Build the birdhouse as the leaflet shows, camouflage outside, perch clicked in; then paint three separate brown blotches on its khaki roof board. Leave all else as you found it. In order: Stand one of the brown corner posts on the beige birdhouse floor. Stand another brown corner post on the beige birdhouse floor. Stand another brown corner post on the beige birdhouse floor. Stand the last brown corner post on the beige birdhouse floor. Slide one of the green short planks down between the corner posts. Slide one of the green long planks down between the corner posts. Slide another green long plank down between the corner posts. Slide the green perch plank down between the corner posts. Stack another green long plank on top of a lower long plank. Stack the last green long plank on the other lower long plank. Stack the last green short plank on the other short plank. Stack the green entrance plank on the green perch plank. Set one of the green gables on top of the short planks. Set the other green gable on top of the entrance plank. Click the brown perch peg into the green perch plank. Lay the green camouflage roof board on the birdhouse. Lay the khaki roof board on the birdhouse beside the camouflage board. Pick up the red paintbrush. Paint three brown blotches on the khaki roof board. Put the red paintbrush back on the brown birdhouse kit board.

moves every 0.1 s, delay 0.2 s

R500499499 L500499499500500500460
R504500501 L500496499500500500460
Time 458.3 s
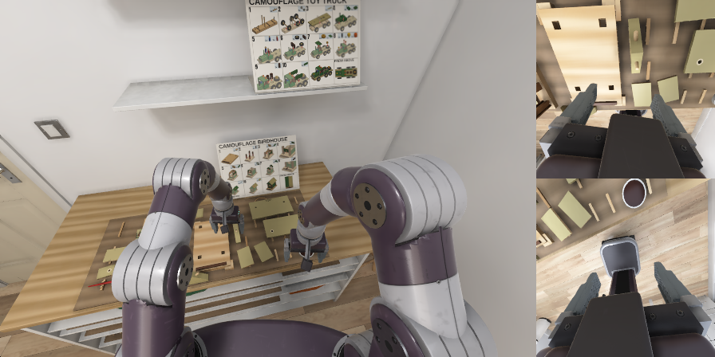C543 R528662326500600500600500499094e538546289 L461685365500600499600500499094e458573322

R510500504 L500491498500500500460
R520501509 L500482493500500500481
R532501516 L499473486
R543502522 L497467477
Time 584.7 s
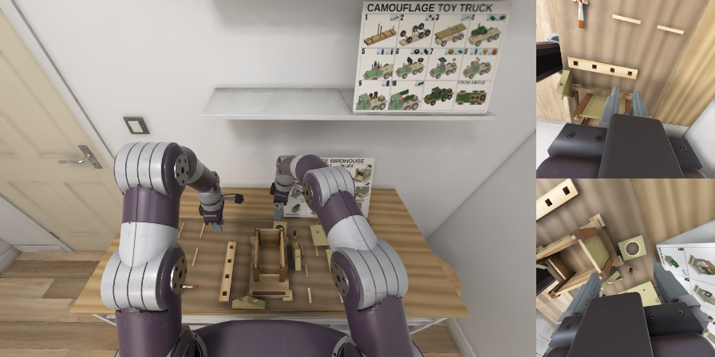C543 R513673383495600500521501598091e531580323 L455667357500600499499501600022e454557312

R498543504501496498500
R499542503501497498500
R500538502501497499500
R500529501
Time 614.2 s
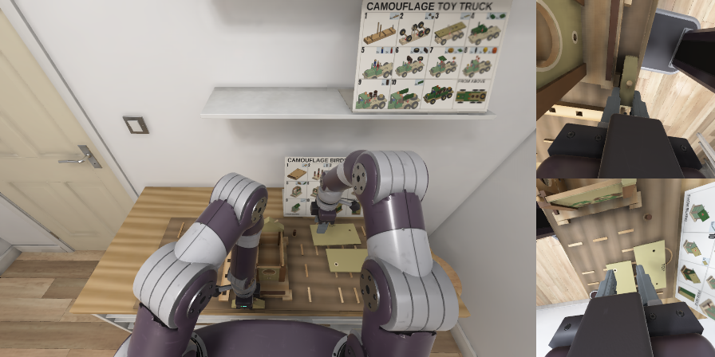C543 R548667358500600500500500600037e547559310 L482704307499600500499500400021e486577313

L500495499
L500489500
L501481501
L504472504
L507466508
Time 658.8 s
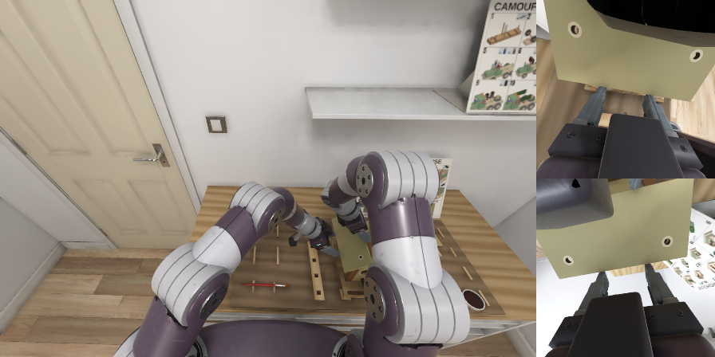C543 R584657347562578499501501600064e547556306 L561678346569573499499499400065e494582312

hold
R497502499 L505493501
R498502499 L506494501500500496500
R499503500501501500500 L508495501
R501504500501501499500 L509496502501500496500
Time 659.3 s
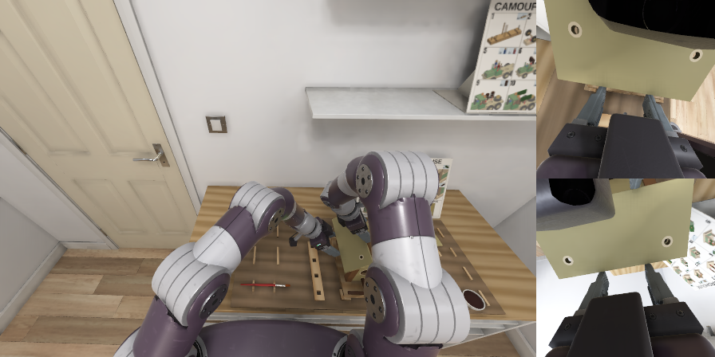C543 R584657347563578499501501600064e547556306 L561678346569572499499499400065e494582312

R501505501501501499500 L510497503501500495500
R501505501501500499500 L510497502500500495500
R500504500 L509496502500500495500
R499503499 L507495501
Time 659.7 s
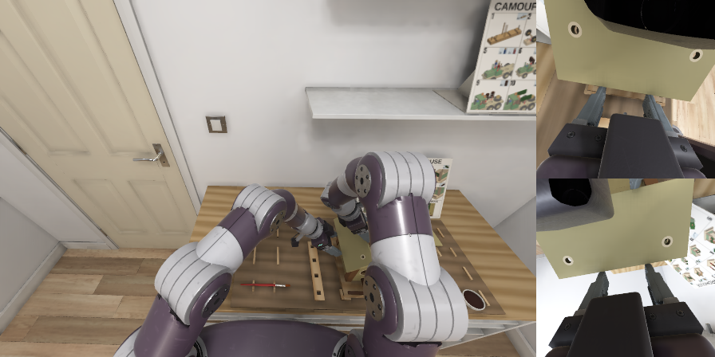C543 R586657348565576499501501600064e547557307 L564680347571570499499500400065e495585313

R498503499501501501500 L505494501
hold
hold
hold
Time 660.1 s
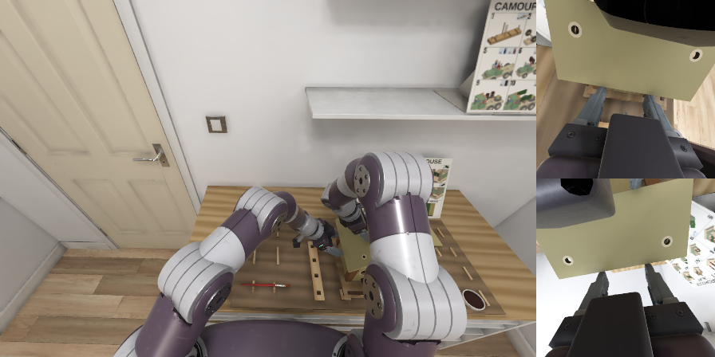C543 R587658348566575499501500600064e547558308 L565681347573569499499500400065e496587314

hold
R497503498 L504493500
R498504499 L505494500
R499505499 L506495500
R499506499501500503500 L506496500
R500506498 L507496500
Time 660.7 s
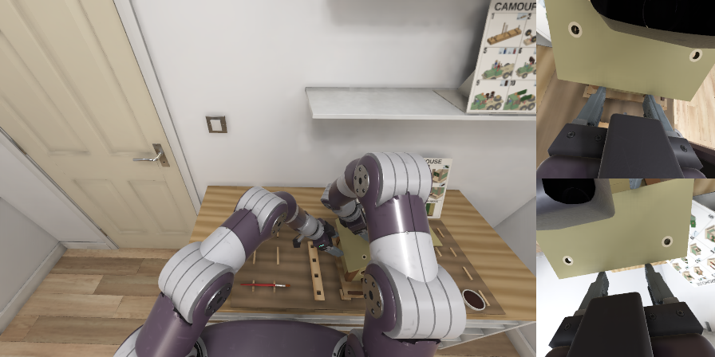C543 R588658348566575499501500600064e547559308 L565681348573569499499500400065e496587314

R500506498 L507496500501500498500
R499506498 L507496500
R499506499 L506496500
hold
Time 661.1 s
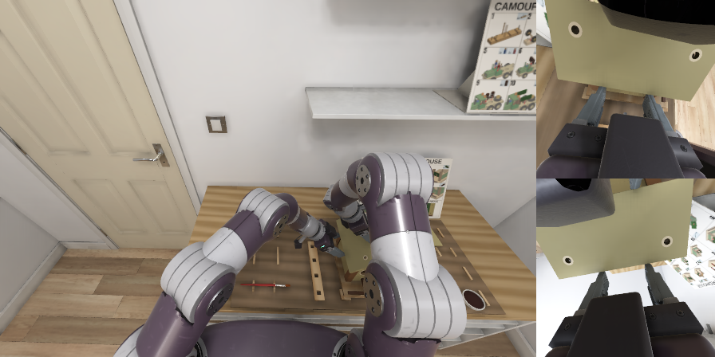C543 R589660348566576499501500600064e548559308 L567682348572569499499500400065e497589314

L504494500
L504493500
L504493500500500498500
hold
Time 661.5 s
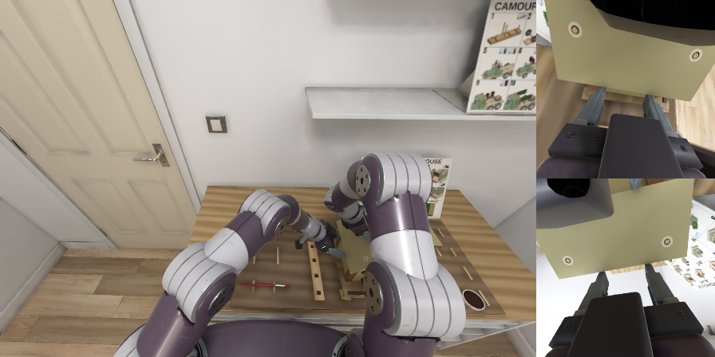C543 R590661348566576499501500600065e549560309 L567683347572569500499500400065e497589314

hold
R497503498
R498504498 L504494500
R500505498 L506495500
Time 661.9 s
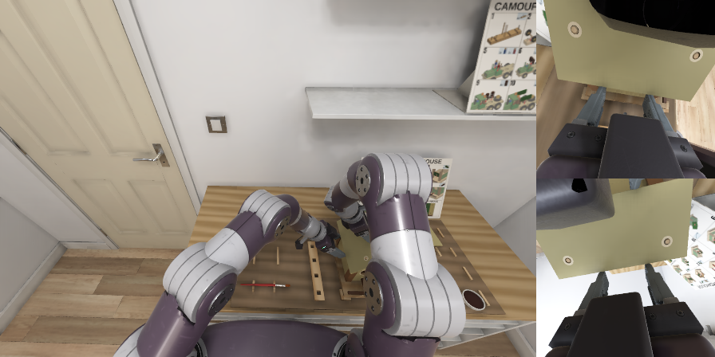C543 R590661348566575499500500600064e549560309 L568684347572569499500500400065e498590314

R501506498501501502500 L506497500
R502503498 L503498500500500499500
R503499498500501502500 L499499500
R501491498500501502500 L492498500
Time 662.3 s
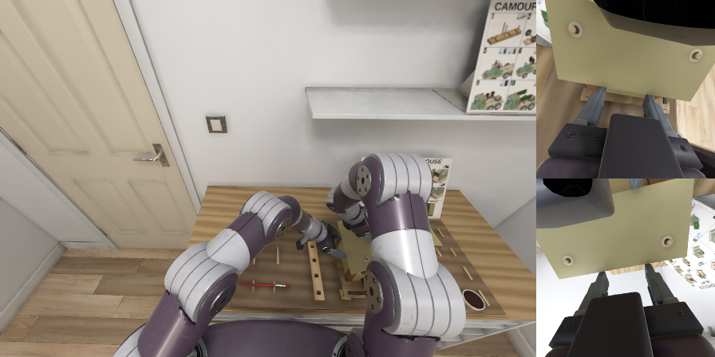C543 R591662348565576499501500600064e549560310 L568685347572569499499500400065e498591314

R496484499 L482497500500500499500
R484482497501500503500 L471493498500500502500
R471485496500500506500 L463488497500500504500
R457491493499500511500 L453486496500500507500
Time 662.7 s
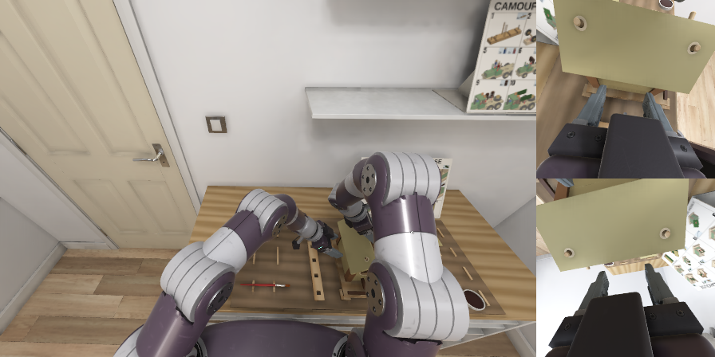C543 R590658348563577499501500600064e550558308 L563684348572569499499500400064e496590314

R446498492499499515480 L445487494500500511500
R438503491499499517500 L439487493500500514500
R434506491500499519500 L436487493500500515500
R432507490500499520500 L435487492499500515500
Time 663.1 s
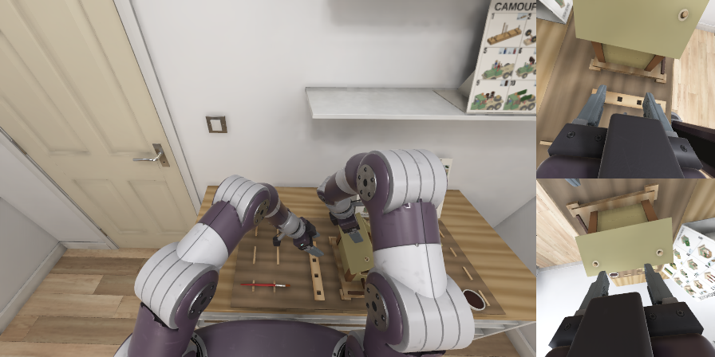C543 R571656346550587499500501600048e545553302 L543678346563577500500500400064e487578313

R432506490500499520500 L435487492499499515500
R433506490499499520500e493499496 L435488492499499515500e476472493
R436505490499499520500 L435487493499500515480
R445504491499499517500 L435487493499500516500
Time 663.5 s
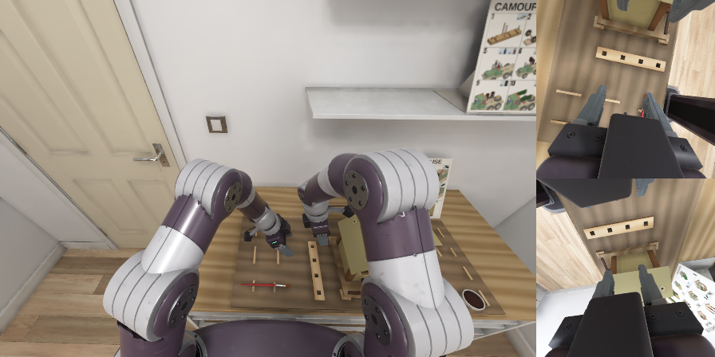C543 R543658342525597500499500600044e539550297 L516673343546589500501500400064e475564309

R457503493499499514500 L435487493500500516500
R473502495500500510500 L436487492500499516500
R486501497500500506500 L436487492500499516500
R495500498 L437487493500499515500
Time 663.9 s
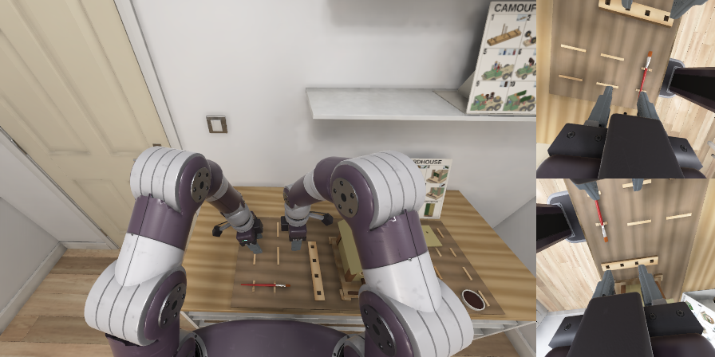C543 R522661340504600500497500600044e534550296 L488668340527596500502499400044e465555304

L440487493499500515500
L451489494499500513500
R500499499 L463491496500499510500
Re499497503 L478494497500500507500e496497495
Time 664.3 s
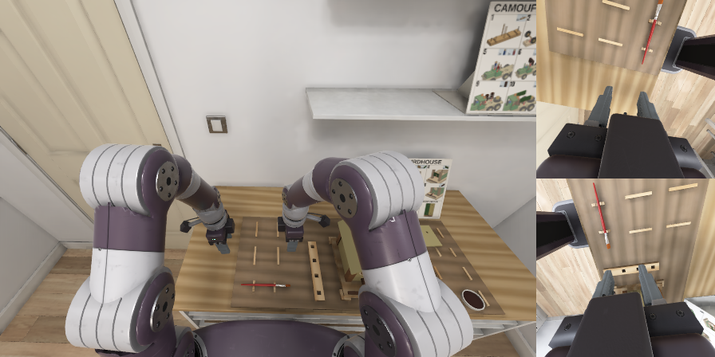C543 R520661339500600500497500600044e534551296 L465663337510599500503499400044e456548298

L490497498500500504500
hold
L499499499
hold
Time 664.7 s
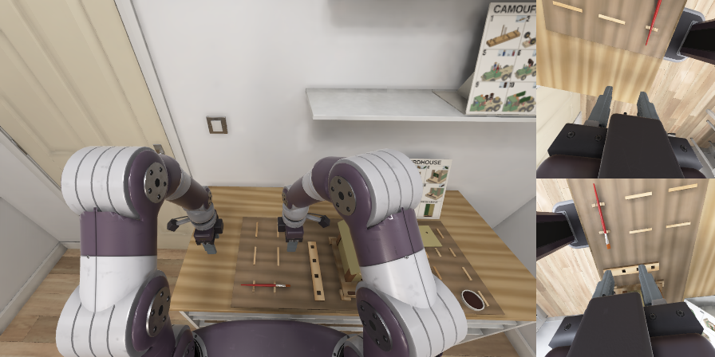C543 R520661339500600500497500600044e534550297 L454661336501600500503500400044e454547295

L500499499
hold
B500497500
B500491500
B500484500
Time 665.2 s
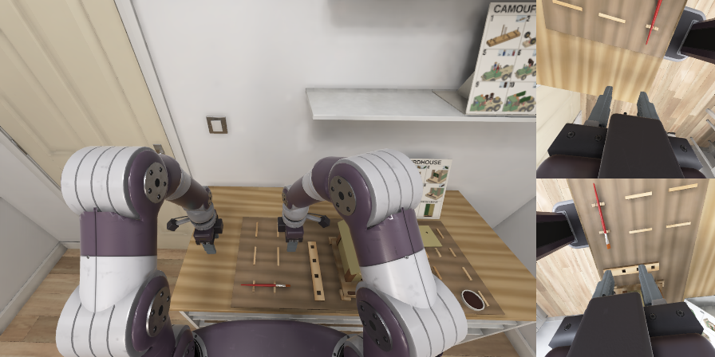C543 R520661339500600500497500600044e534550297 L454661336500600500503500400044e454547295

B500478500
B500472500
B500466500
B501460500
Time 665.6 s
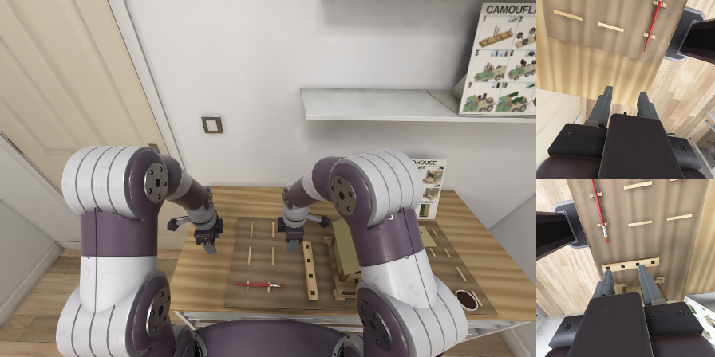C543 R520661339500600500497500600044e533550297 L455661336500600500503500400044e453547295

B501455500
B500450500
B500445500
B500441500
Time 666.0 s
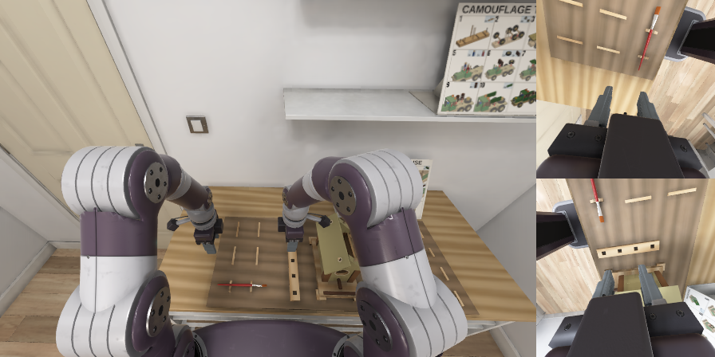C543 R520661339500600500497500600044e535550297 L455661336500600500503500400044e455547295

B501437501
B501434501
B500431500
B500429500
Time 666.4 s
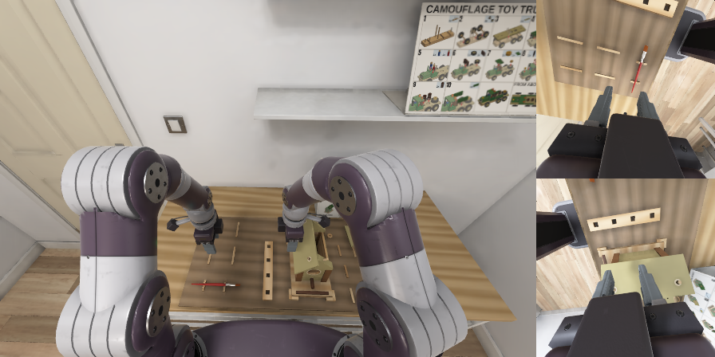C543 R520661339500600500497500600044e531550297 L454661336500600500503500400044e451547295

B501428500
B501427500
B500426500
B500426500
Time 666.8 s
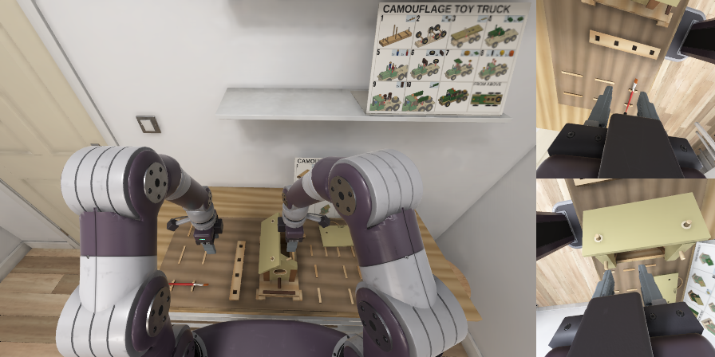C543 R520661339500600500497500600044e530550297 L454661336500600500503500400044e450547295

B501428500
B501429501
B500431501
B500433500
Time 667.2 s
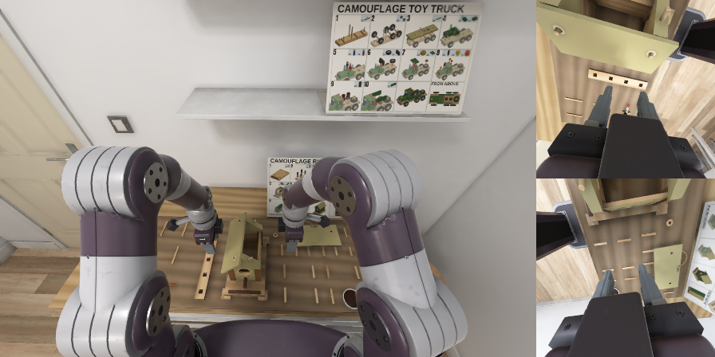C543 R519661339500600500497500600044e529550297 L454661336500600500503500400044e450547295

B501436500
B501439500
B500444500
B500448500
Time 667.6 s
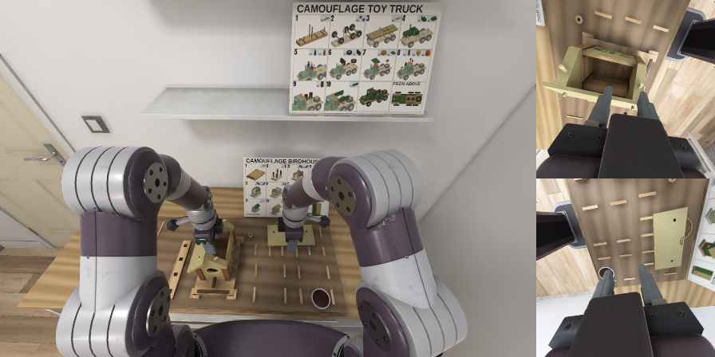C543 R519661339500600500497500600044e530550297 L454661336500600500503500400044e450547295

B500453500
B500459500
B500464500
B501470500
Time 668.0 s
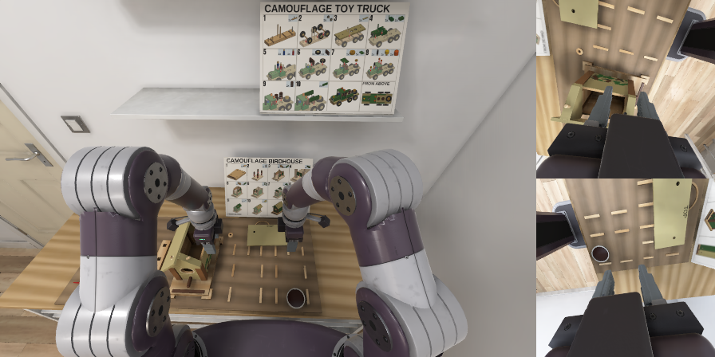C543 R519661339500600500497500600044e531550297 L454661336500600500503500400044e451547295

B501476500
B500482500
B500489500
B500495500
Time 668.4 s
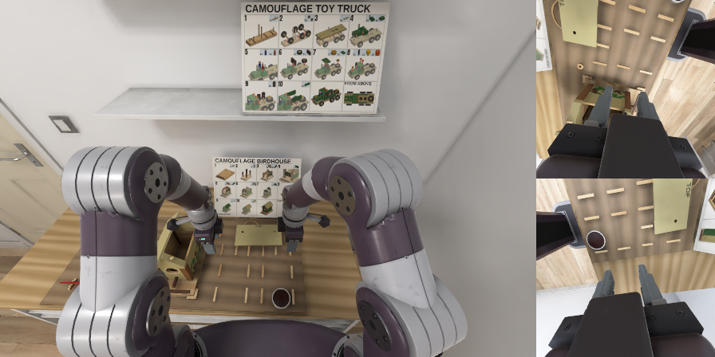C543 R519661339500600499497501600044e532550297 L454661336500600500503500400044e452547295

hold
hold
hold
hold
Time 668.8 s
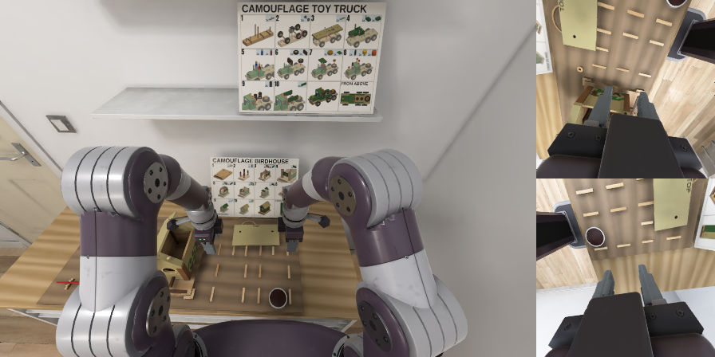C543 R520661339500600500497500600044e534550297 L454661336500600500503500400044e454547295

hold
R501504503 L501504503
R500510509 L500510510
R499520520 L499520520
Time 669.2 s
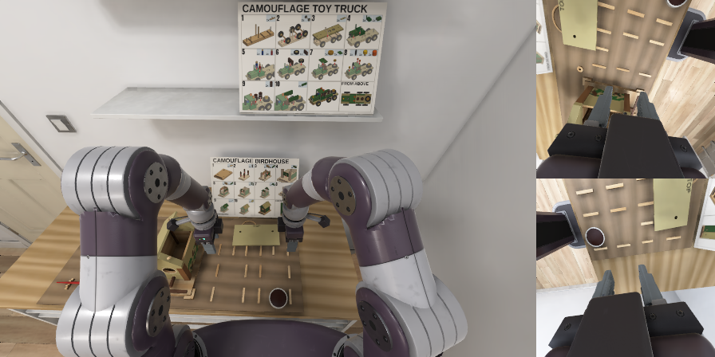C543 R520661339500600500497500600044e534550297 L454661337500600500503500400044e454547295

R499529529 L499529529
R500537536501500500500 L500537536
R500541541 L501541541
R501543542 L501543542
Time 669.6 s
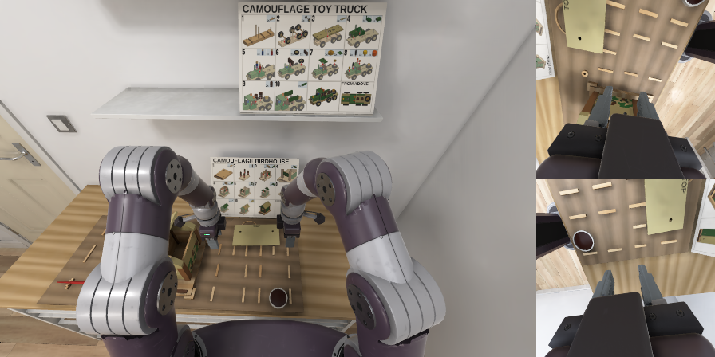C543 R520672349500600499497501600044e532558306 L454671347500600499503499400044e454554306

R501543542 L501543542502500500500
R500541540 L501541540
R500538537 L501538537
R500530530 L500530529
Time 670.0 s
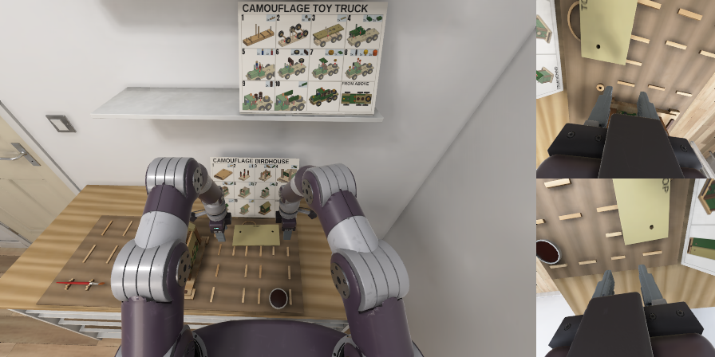C543 R520691367500600499497501600044e530577322 L454691364500600499503499400044e454573323

R501522521 L500521520
R501511511502500500500 L500510511
R500503504 L501503504
hold
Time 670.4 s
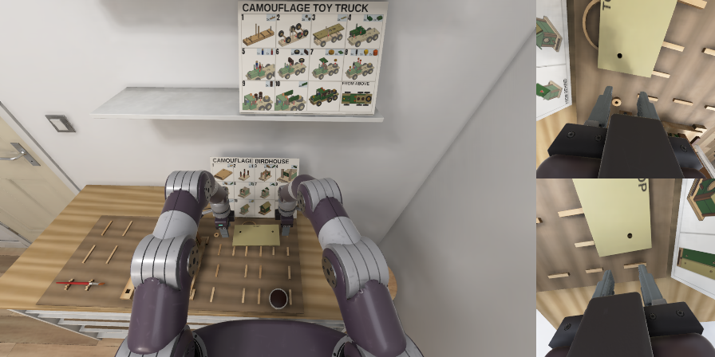C543 R520703378500600499497501600044e530595330 L454703375500600499503499400044e454590331

hold
hold
hold
hold
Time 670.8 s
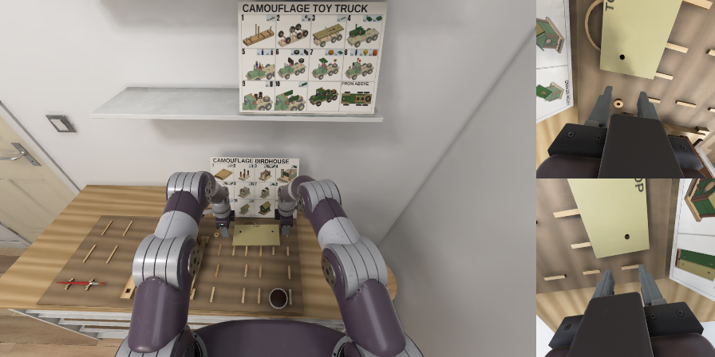C543 R520703379501600500497500600044e530596331 L454703376500600500503500400044e454591332

R501499499
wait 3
R500502499 L500502499
R500505499 L501505499
R500510498 L502510499
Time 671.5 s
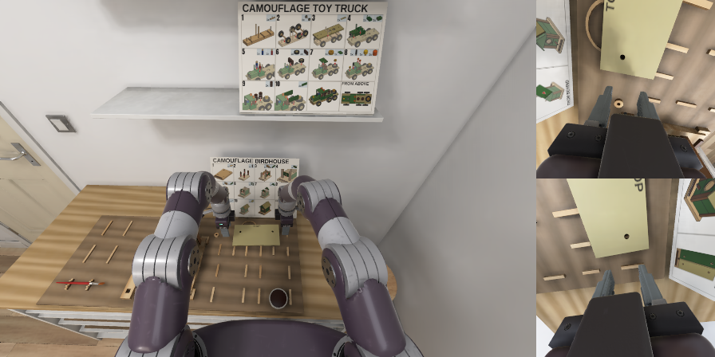C543 R520703379501600500497500600044e530596331 L454703376500600500503500400044e454591332

R500515498 L503514500
R499518498 L503517499
R499517498 L502516500
R499513498 L502513499
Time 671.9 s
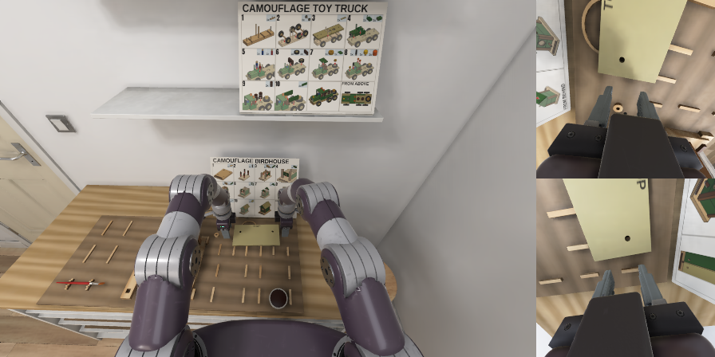C543 R520708379501600500497500600044e529600331 L455708377500600500503500400044e454595333

R499509499 L502509499
R498505499 L503505499
R496502499 L505502499
R495500499 L505500499
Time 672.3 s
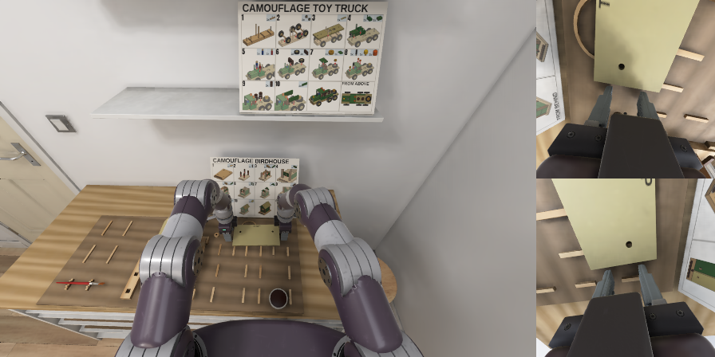C543 R519714379501600500497500600044e529605332 L456714377500600500503500400044e455600334

R495499499 L505498499
R495496499 L505496499
R495492499 L506492499
R494487498500498501500 L505488495500499500500
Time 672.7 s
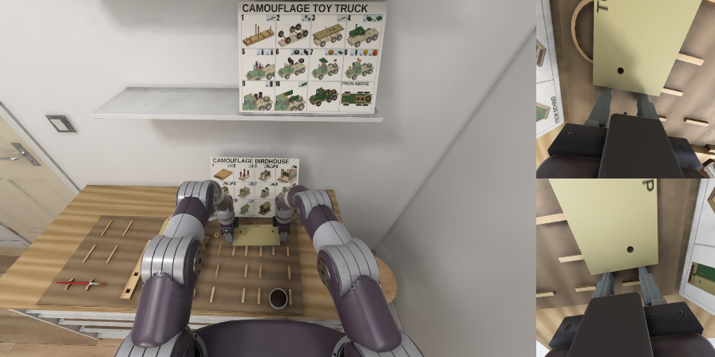C543 R518715379501600500497500600044e528606332 L457715377500600500503500400044e456601335

R493484498500496502500 L505485489500496499500
R492485496500491502500 L505485479501491498500
R489487495500486502500 L505487469501486498500
R486492493500482502500 L506492459500482499500
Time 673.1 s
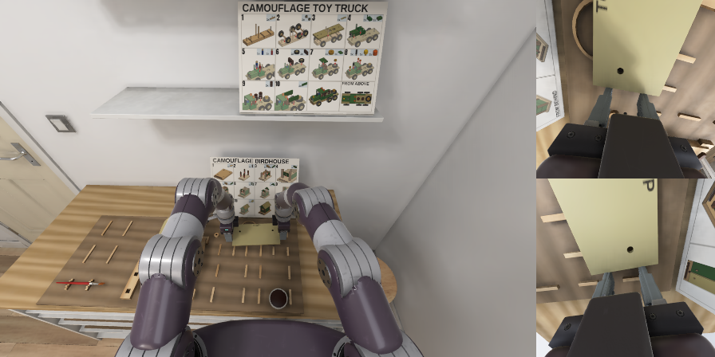C543 R518711378502600500494500600044e527603331 L457711374498600500506500400044e456596333

R484497492500479502500 L507497453500479498500
R481502490500478502500 L509501451500478498500
R480506488500478503500 L510503453500478498500
R480508488500480503500 L510505459500481498500
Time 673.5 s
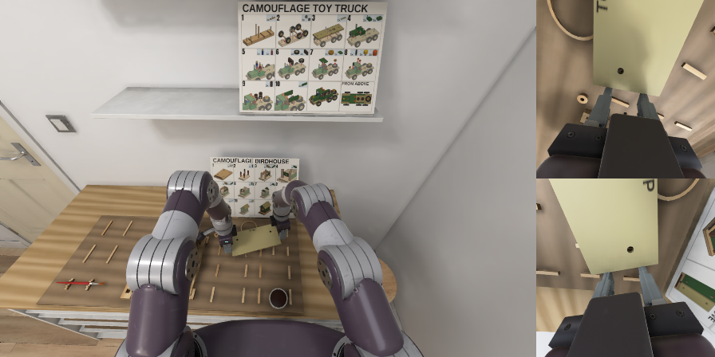C543 R515708377502600500468501595045e526599330 L457708358498600500532501405045e457587329

R482509488499484502500 L510506467500484498500
R486510490499489502500 L508508478500489498500
R491511493500494503500 L507508489501494499500
R495510496 L504507497501498500500
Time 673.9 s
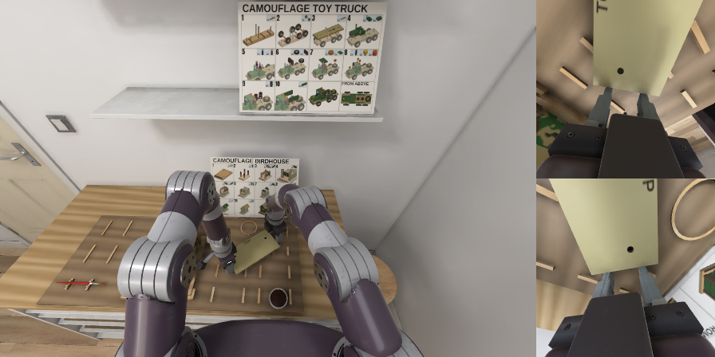C543 R509711374502600500441501581045e522601329 L459711338499600499559500419045e459585326

R497507497499500502500 L502505500
R500503499 L500503500
R502501500 L498501499
R503496502 L497496497
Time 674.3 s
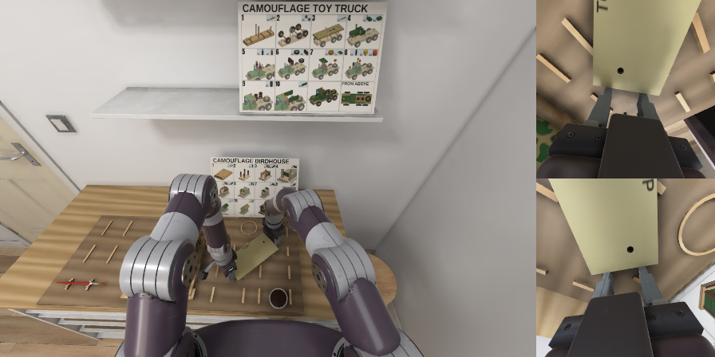C543 R507715373501600500436501577045e521605329 L460714334500600499564499423045e459587326

R505489502 L496489496
R506481498500503500500 L496481499500503501500
R506476493501507500520 L496476504500507501520
R506477484500516500500 L495477514500515501500
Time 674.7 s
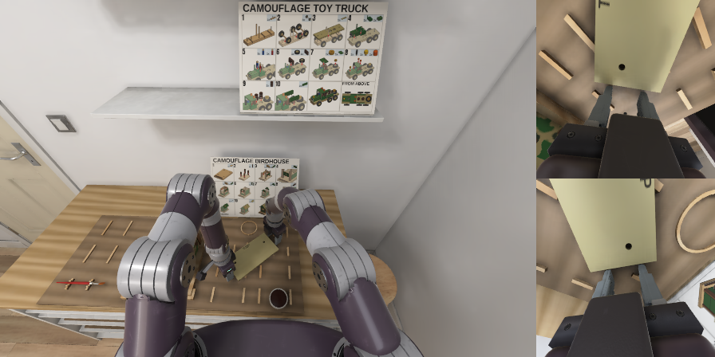C543 R508714374500600499437501577044e522604330 L459714334500600500563500423044e458586325

R506482475500524500500 L494482524500523500500
R504490467500531500500 L496490532500531500500
R501495462499536500500 L500496537500537500500
R497498461499539500500 L505498537500539501500
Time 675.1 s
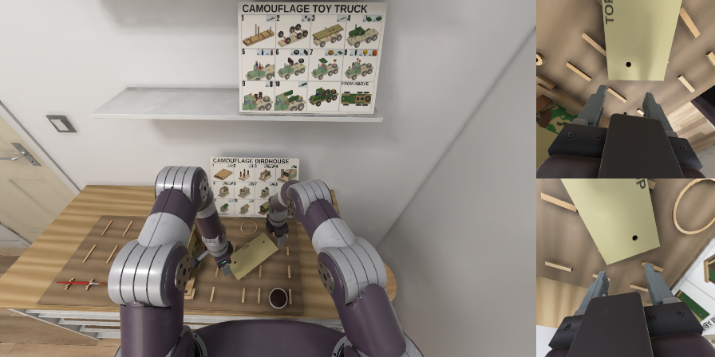C543 R511705368500600501455500589064e523592327 L456704340500600500545500411064e455579323

R491499462499540500500 L510498535500539500500
R486500465499540500500 L515499531500539500500
R482500469499539500500 L519499527501539500500
R479500475499538500500 L522499522501538500500
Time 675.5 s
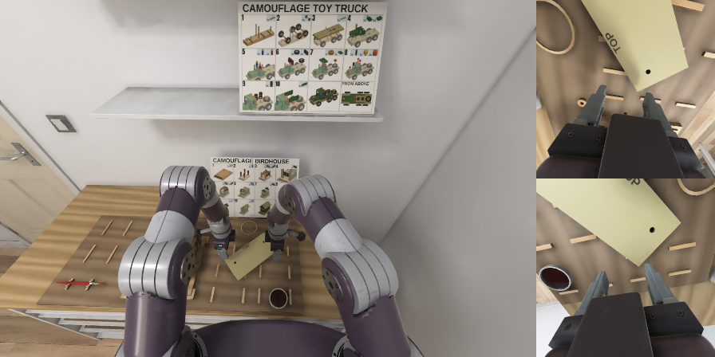C543 R509703352500600501510499599064e521584321 L458703356500600499490499401064e456582327

R478499480499536500500 L523499518501536500500
R481499486499529501500 L519499512501529500500
R486500491500521501500 L514499507501521500500
R492500495500512500500 L509500503500512500500
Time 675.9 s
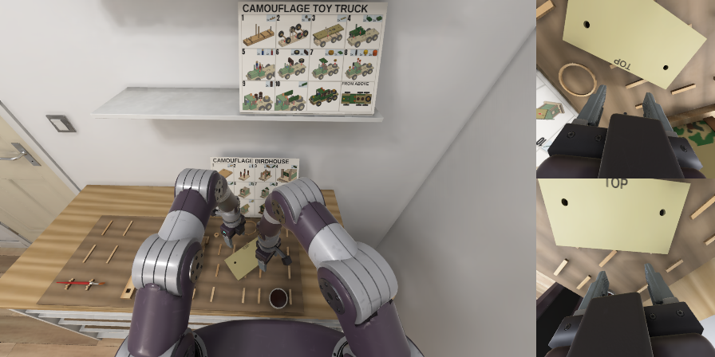C543 R501704342501600500562499578064e514582315 L466703366499600499438499422064e462587329

R497499497500505500500 L504499501500505500500
hold
L501499499
hold
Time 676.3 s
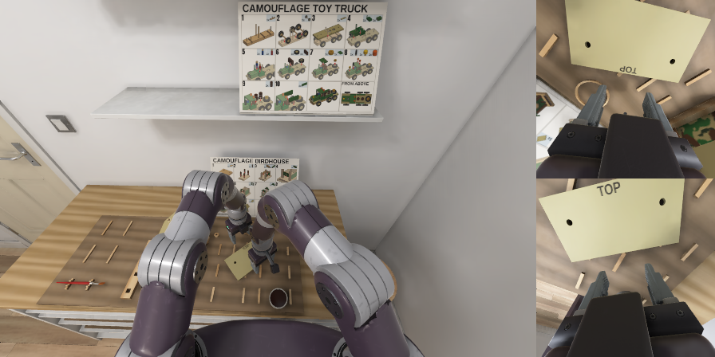C543 R496704339501600500578499563064e511582314 L470703369499600499423499437064e465588330

hold
R500502500 L500502499
R500505500 L501505498
R499510500 L502510497
R499514501 L502515497
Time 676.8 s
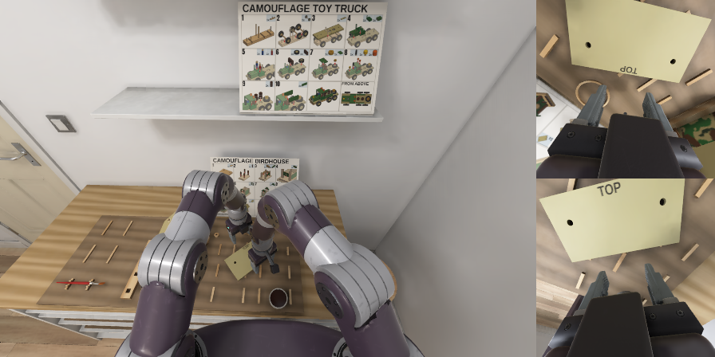C543 R496704339500600500577500563064e511583314 L470703369499600499423499437064e465588330

R499516501499500500500 L502517497
R499516501 L502517497
R499513501 L502513498
R500509500 L502509497
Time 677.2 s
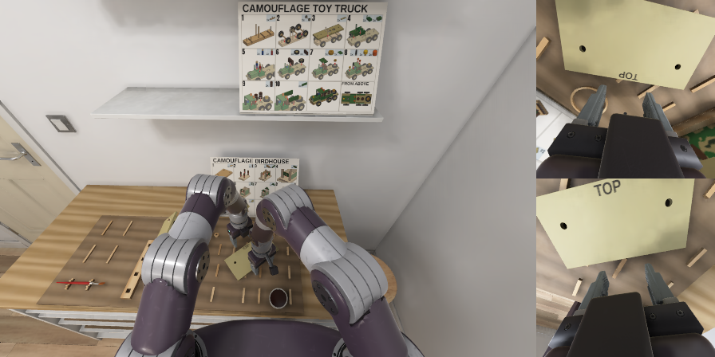C543 R496710340501600499577500563064e510588316 L471710368499600499423499437064e466593331

R499505501 L503504496
R498502502 L503502495
R497500503 L503500496
R497499503 L504499495
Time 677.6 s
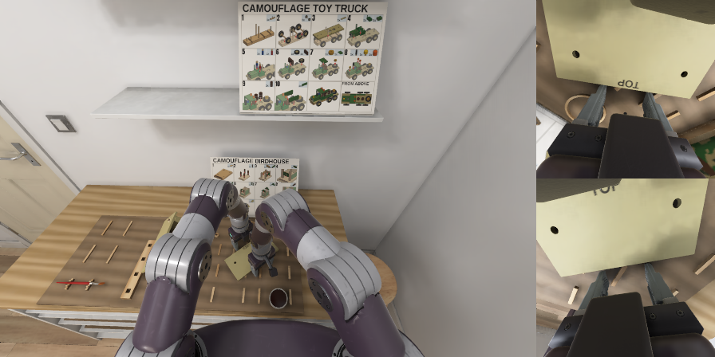C543 R495715341501600499577500563064e509593317 L472714367499600499423499437064e466597332

R497496504 L504496495
R496492504 L503493494499499499500
R493485505502498502500 L500487494499498499500
R490478505502496502500 L495481492499496499500
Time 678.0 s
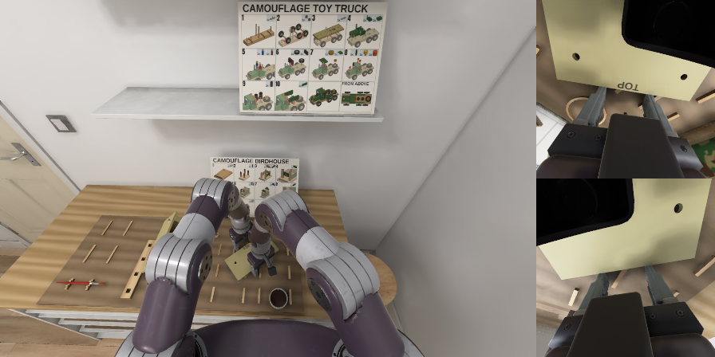C543 R495715341502600498578500563064e509593318 L473714366499600500422499437065e467596331

R484472505502494502500 L487475490499493499500
R479468505502491502500 L479472488498491499500
R474466506502488503500 L473469487499488499500
R470466506503486505500 L468466486499486501500
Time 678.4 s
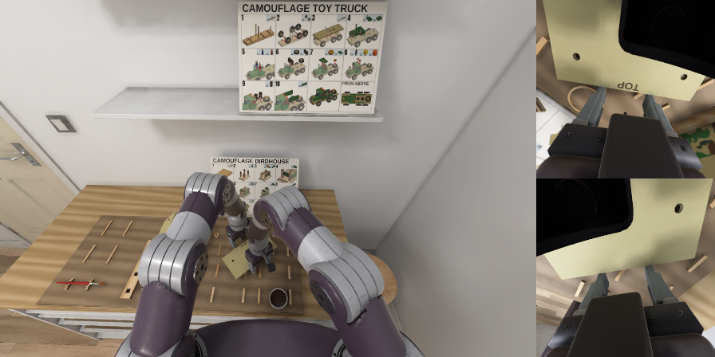C543 R493707341502600498575500567064e508587315 L469706365499600501426500433065e464588329

R468468506506486508500 L467464485501485503500
R468470506508486511500 L469462485503485506500
R467472506509486514500 L470461485504485509500
R466473506509485516500 L471460485505485511500
